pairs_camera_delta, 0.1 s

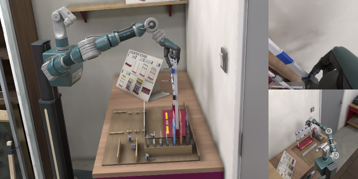R 191 -122 1673, 2 99 13, 100 -1 -5, 1, tips 15 36 124, 16 60 125, 6 45 63, -10 43 56, -22 42 51. Base. Camera 903, -8 -93 -36

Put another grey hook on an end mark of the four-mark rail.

position x=+0 y=+0 z=+0 grip=+2 thumb thumb_x=+0 thumb_y=-2 thumb_z=+0 index index_x=+0 index_y=+2 index_z=+0 middle middle_x=+0 middle_y=+0 middle_z=+0 ring ring_x=+0 ring_y=-1 ring_z=+0 little little_x=+1 little_y=-1 little_z=+0 | base forward=+0 left=+0 turn_left=+0.0
